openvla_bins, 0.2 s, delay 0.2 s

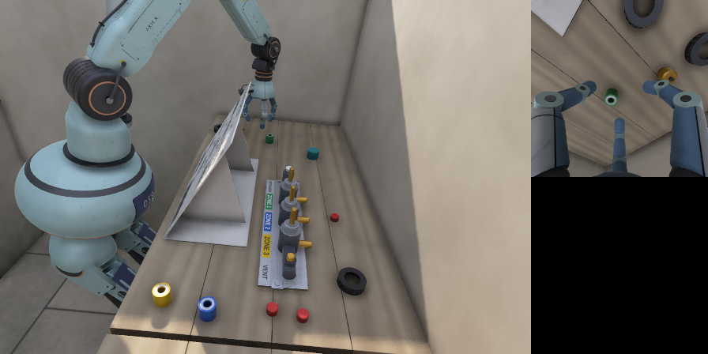R -19 -209 1139, -8 85 53, -18 -53 83, 75, tips 0 -45 146, 40 23 146, -39 22 146. Base. Camera 521, 8 -84 -53

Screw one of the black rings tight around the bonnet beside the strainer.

95 124 146 131 118 122 134 128 128 128 128 128 128 128 128 128 128 128 128
